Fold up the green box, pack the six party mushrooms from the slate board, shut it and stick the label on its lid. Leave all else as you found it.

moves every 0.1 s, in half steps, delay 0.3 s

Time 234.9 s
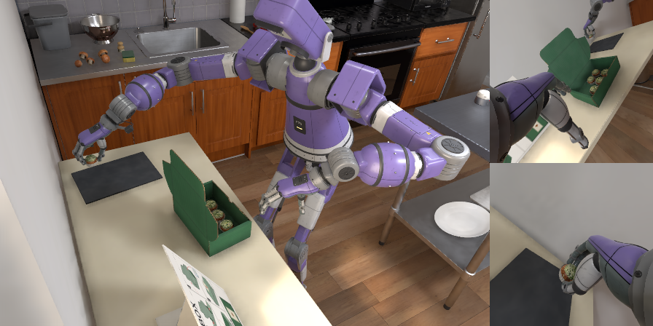C537 R379709526480598497419481444038t514519624i523572625m507572625r490543556e446656606 L535691453483599500599517502096t515512623i521396625m504394626r487394622e640648461

R615496494499468498500
R615496494501468497500
R616496494501468497500
R616496494501468497500
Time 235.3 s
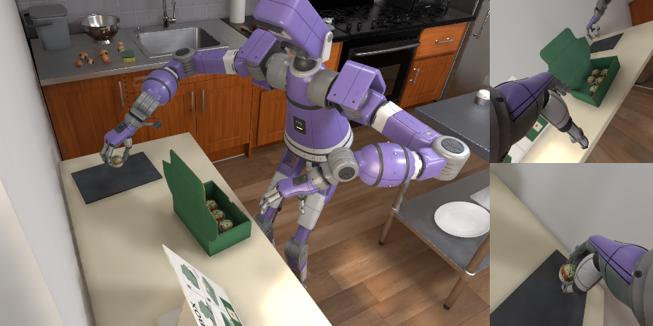C537 R402708524481598492433481428038t514519624i523572625m507572625r490543555e449652617 L535691453483599500599517502096t515512623i521396625m504394626r487394622e640648461

R614496493499468498500
R614496493499470498500
R612496489499470498500e503490507
R606496481501472497500
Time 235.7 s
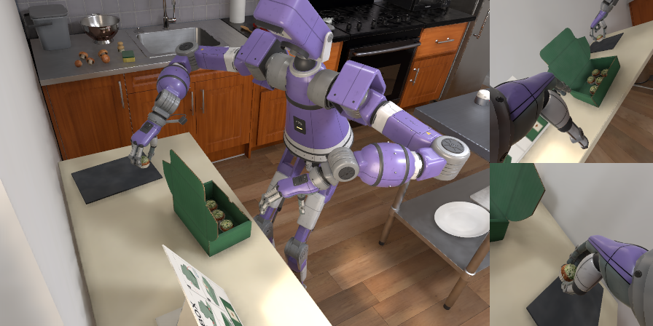C537 R426707523483598489451482415038t514519624i523572625m507572625r490543555e452649623 L535691453483599500599517502096t515512623i521396625m504394626r487394622e640648461

R596498465501474497500
R586500448501478497500
R573498430500482500500
R565498418500486500500e476546412
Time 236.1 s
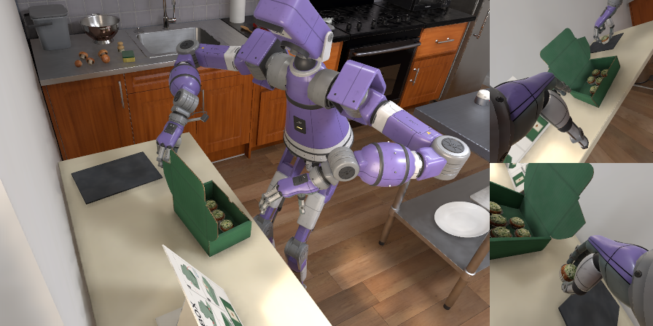C537 R447706519486598486468482407038t514519624i523572625m507572625r490543555e451650622 L535691453483599500599517502096t515512623i521396625m504394626r487394622e640648461

R562498406499488498500e479546395
R558500402500488500500e484544388
R556500403500490500500e495542387
R556500403500490500500e504536387
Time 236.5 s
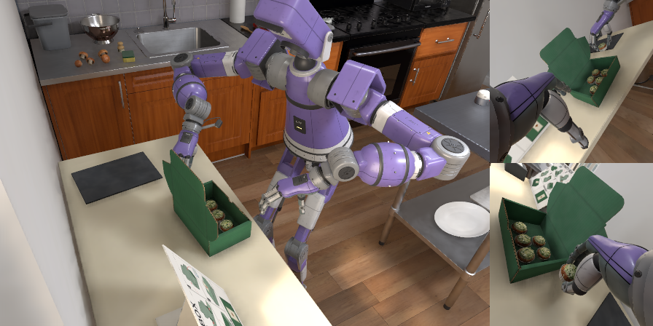C537 R462706503489598485479482404038t514519624i523572625m507572625r490543555e447659605 L535691453483599500599517502096t515512623i521396625m504394626r487394622e640648461

R555498401498490501500e511528388
R555502401498490501500e517522390
R553500402500490500500
R550506410500490500500
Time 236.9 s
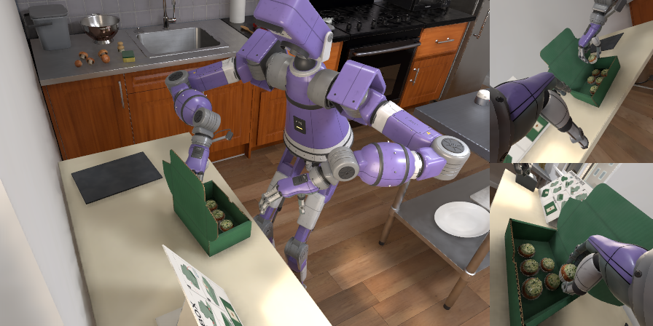C537 R473706482490598484486483403038t514519624i523572625m507572625r490543555e447667581 L535691453483599500599517502096t515512623i521396625m504394626r487394622e640648461

R540526430
R527554454497496499500
R510578480
R502586495e518536505
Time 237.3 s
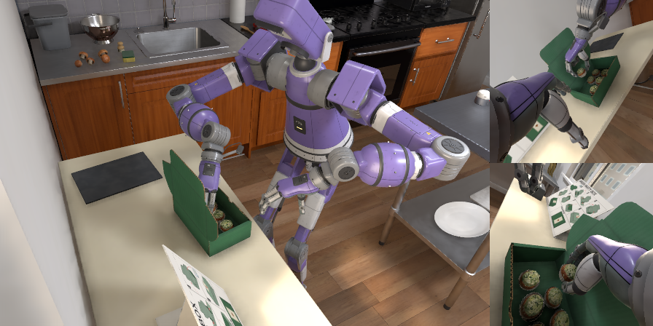C537 R483708464490598484492483402038t514519624i523572625m507572625r490543555e452670562 L535691453483599500599517502096t515512623i521396625m504394626r487394622e640648461

R499574503
R501550502i500495499m499494498
R501526502
hold
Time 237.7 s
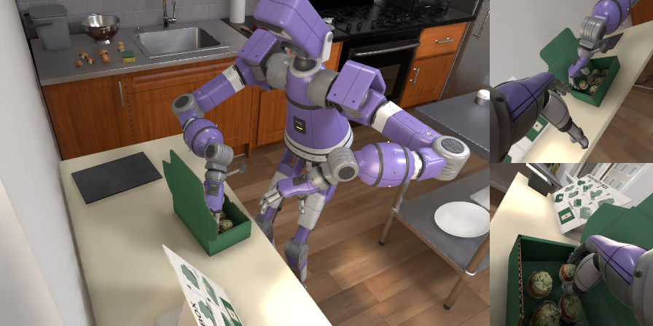C537 R485723461491598483493482402038t514519624i523572625m507572625r490543555e456677561 L535691453483599500599517502096t515512623i521396625m504394626r487394622e640648461

R498502501t501511499i500494500m500494499
hold
hold
hold
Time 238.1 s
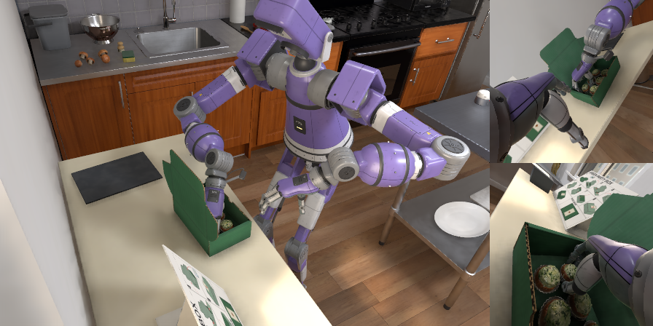C537 R485726461491598482493482402037t515520624i525571626m506571625r490543555e457679561 L535691453483599500599517502096t515512623i521396625m504394626r487394622e640648461

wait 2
Rt501505499i499497499m500497499 L480468485500486500500t500495502i500505501m500506500r500506500
Rt500500499i500500501m500499500 L459434473499472503500t500489502i500511501m500511500r500511500
Rt500499500i500501500m500501500 L446414466499466503500t500489501i500510500m500511500r500512500
R500498500t500499500i500502500m500502500 L446416466499466503500t500488500i500506499m500511500r500512500
R501478502t500498500i500502499m500503500 L445414464497466504500t500490500i500507499m500512500r500512500
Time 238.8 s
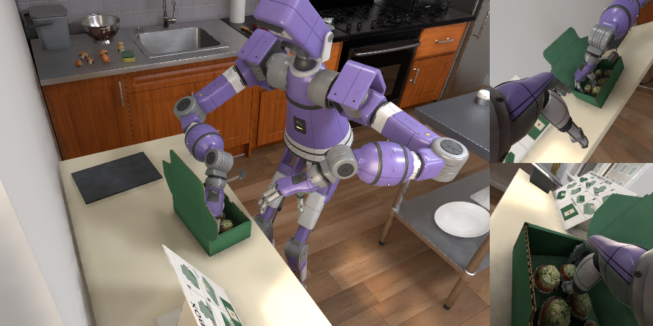C537 R485727461491598482493482402038t515519624i524572626m506572625r490543555e457679562 L531685451482598498598518511091t515507624i521402627m504399626r487400622e637650459

R504450503t500498500i500503500m500503500 L447418468497466504500t500489500i500510500m500512500r500512500
R508420503t500493500i500510500m500508500r500499504 L447416468499466503500t500488500i500511500m500512500r500512500
R511406508t500493500i499510500m500509500r500499505 L450420469498468501500t500490500i500511500m500512500r500512500
R507418528504500498500r500499505e477456502 L468450480498478501500t500490500i500511500m500512500r500511500
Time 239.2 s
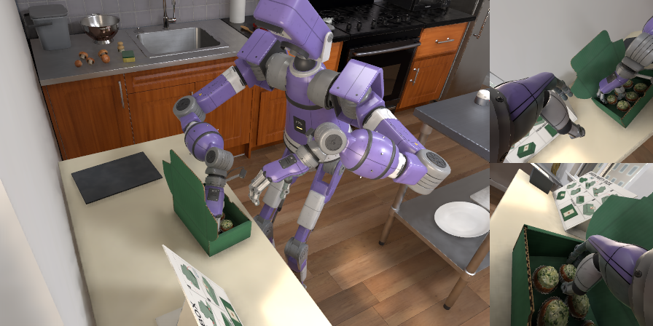C537 R485722462491598483492482402043t515517624i525574626m506575625r490543555e456677561 L520668443481598494592520534064t515493625i521414626m504415626r487415622e621654451

R500438551507500497500m500503500r500499506 L488480493t500491500i500505500m500506500r500505500
R493464579510500493500r500499505 Lt500497500i500506500m500504500r500503500
R489482598514500491500i500499500r500499504 Lt500496500
R485492609515500490500 Lt500498499m500502499
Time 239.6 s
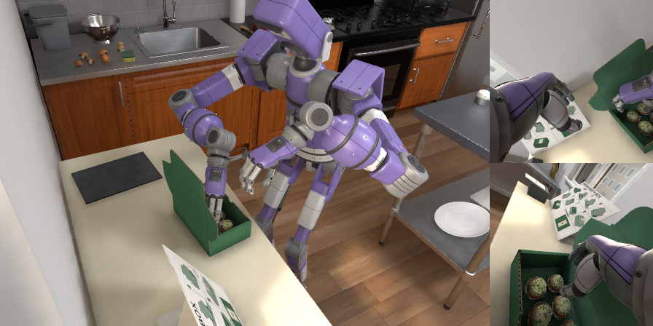C537 R486706467492598484492484402059t514510624i524584626m506584625r490541562e452670563 L513657439482598491585520548038t515481625i521427626m504428626r487428622e607652447

R485494600514500491500 Lt500492498i500505499m500503499
R491496564510500493500r500500501 Lt500499500i501500500m500501500
Li500499500
Li500498500m500499500
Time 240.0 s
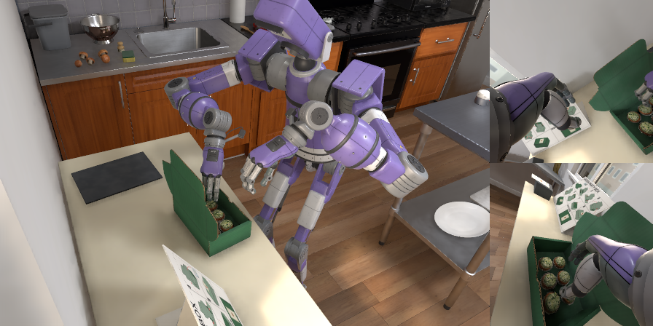C537 R484703488498600493492492401059t515510624i524583626m506584625r490540565e447666579 L513657439482598490585521548030t515476624i521431626m504431625r487429622e608653447

Lm500499500
hold
R501500502
B500502497
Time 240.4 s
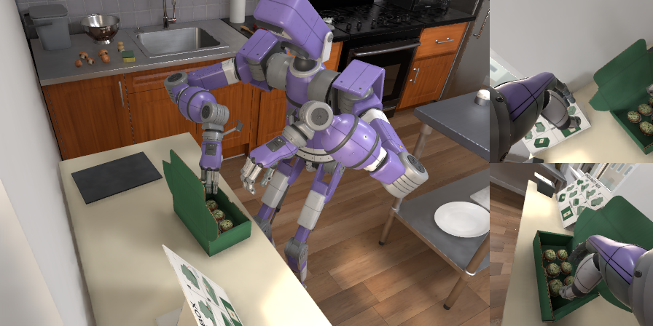C537 R484703491499600495492495400059t515510624i524583626m506584625r490540566e446665582 L513657439482598490585521548031t515477625i521430625m504430625r487429622e608653447

B500508491
B500515481
B500523471
B500529463
B500533458
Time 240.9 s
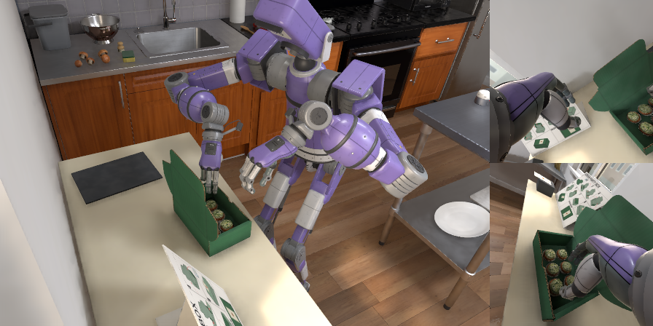C537 R484703492499600495490495401059t515510624i524583626m506584625r490540566e449665583 L512657439482598490586521546032t515477625i521430625m504430625r487429622e607653444

B500534456
B501534457
B501530463
B500525469
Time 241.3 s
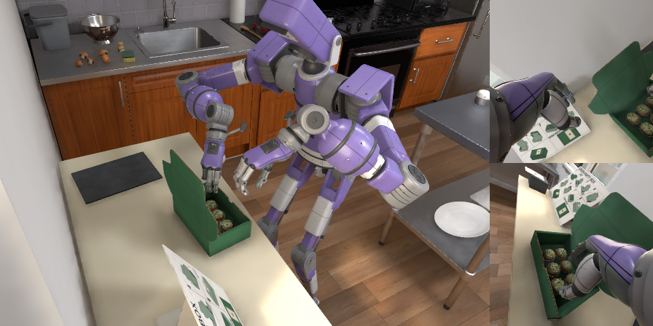C537 R485703492499600495479495402059t515510624i524583626m506584625r490540566e461665587 L508657437481598492591521537032t515477625i521430625m504430625r487429622e602652432

B500517477
B500509488
hold
hold
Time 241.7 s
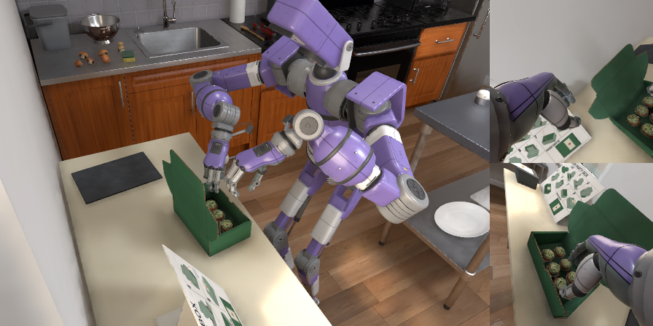C537 R487703492498600496470495405059t515510624i524583626m506584625r490540566e471665590 L504657435480598495594521527032t515477625i521430625m504430625r487429622e597652422

hold
hold
hold
hold
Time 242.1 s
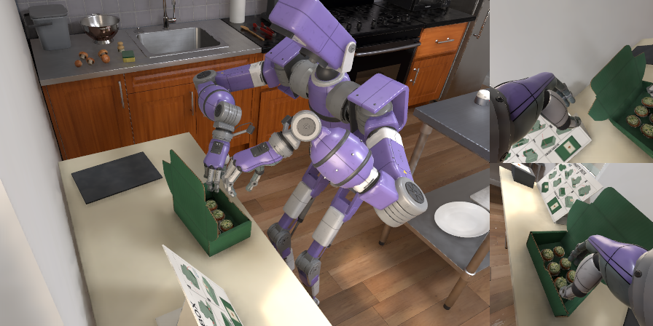C537 R487703493498600495468495405059t514510624i524583626m506584625r490540566e472665590 L503657435480598495594521526032t515477625i521430625m504430625r487429622e597653421

hold
Ri500501500
Rt500498500i500504500m500502500r500499501
Rt500491501i499512501m500508501r500498515
Rt500483500i498515500m499516501r498511540
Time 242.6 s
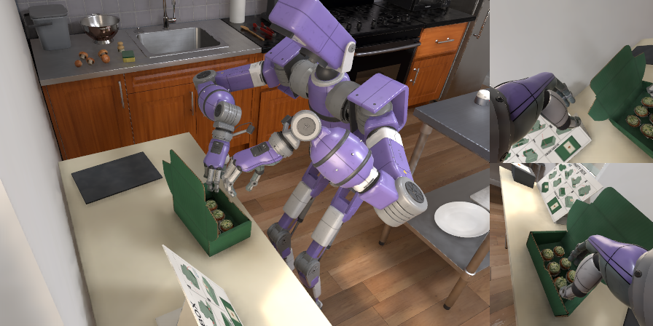C537 R487703493498600495468495405059t514510624i524584626m506584625r490540566e472665590 L503657435480598495594521526032t515477625i521430625m504430625r487429622e597653421

Rt501483499i497514499m498519500r497550553
Rt501487498i498511498m498514499r496566538
Rr499553513
hold
Rr501508498
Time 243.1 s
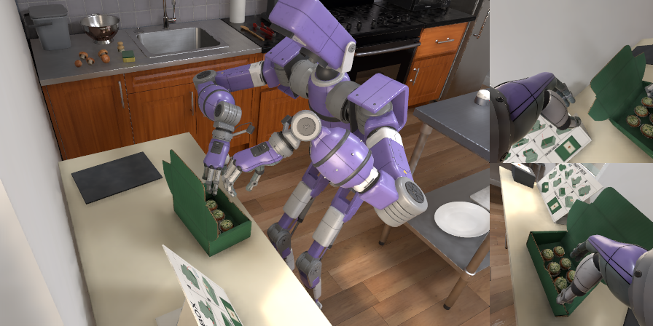C537 R487703493498600495468495405095t515492624i521601626m505602626r487567619e472665590 L503657435480598495594521526032t515477625i521430625m504430625r487429622e597653421

R501500502499502498500t500503501i500497501m500497500r501498499 L495500503
R501504506497512493500t500509502i500491501m500491500r500491500 L480498514500494500500
R501508511492524488500t500511502i500488501m500488500r500488500 L464498526501488497500
R500510513490528485500t500511501i500490500m500488500r500488500 L454498533501486497500
